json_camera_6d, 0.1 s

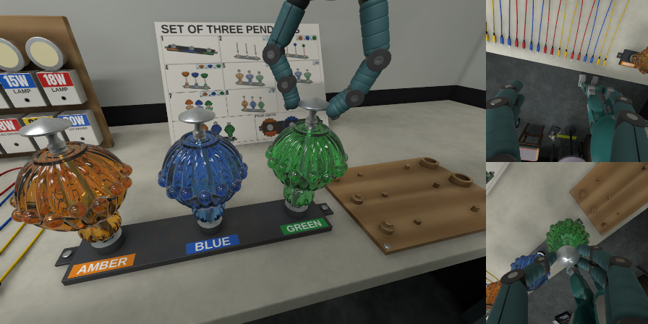R 79 -71 224, 0 85 53, 91 22 -35, 29, tips 0 -24 146, 12 23 147, -12 22 147. L -424 -49 -15, 0 85 53, 93 -20 31, 126, tips 0 75 145, 12 -74 147, -12 -74 147. Base. Head -18 32. Camera 243, 0 -85 -53
{"right": {"position": [0.079, -0.071, 0.224], "rotation": [0.416, -0.485, 0.769, 0.909, 0.217, -0.355], "gripper": 0.029, "thumb": [0.000, -0.024, 0.146], "index": [0.012, 0.023, 0.147], "middle": [-0.012, 0.022, 0.147]}, "left": {"position": [-0.424, -0.049, -0.015], "rotation": [-0.372, -0.494, 0.786, 0.928, -0.199, 0.314], "gripper": 0.126, "thumb": [0.000, 0.075, 0.145], "index": [0.012, -0.074, 0.147], "middle": [-0.012, -0.074, 0.147]}, "base": [0.000, 0.000, 0.000], "head": [-0.312, 0.563]}

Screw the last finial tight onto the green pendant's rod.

{"right": {"position": [0.079, -0.071, 0.224], "rotation": [0.563, -0.440, 0.699, 0.826, 0.296, -0.479], "gripper": 0.015, "thumb": [0.000, -0.020, 0.144], "index": [0.012, 0.021, 0.146], "middle": [-0.012, 0.020, 0.145]}, "left": {"position": [-0.424, -0.049, -0.015], "rotation": [-0.372, -0.493, 0.786, 0.928, -0.200, 0.314], "gripper": 0.126, "thumb": [0.000, 0.075, 0.145], "index": [0.012, -0.074, 0.147], "middle": [-0.012, -0.074, 0.147]}, "base": [0.000, 0.000, 0.000], "head": [-0.311, 0.563]}
